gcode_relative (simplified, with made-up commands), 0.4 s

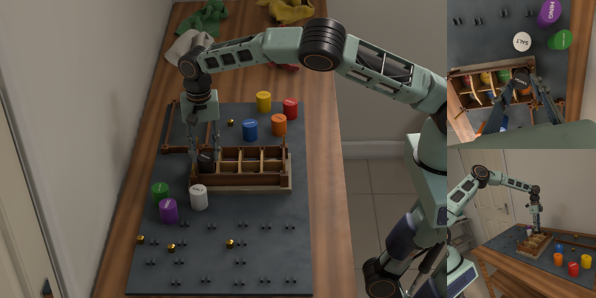R 618 -168 116, 0 0 -100, 100 2 0, 44. Base. Camera 548 1333 1261, 1 -80 -60, -100 4 -7

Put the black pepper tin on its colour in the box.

G91 G1 X0.2 Y-0.4 Z-18.5 A0.0 B0.1 C0.5 S54.1
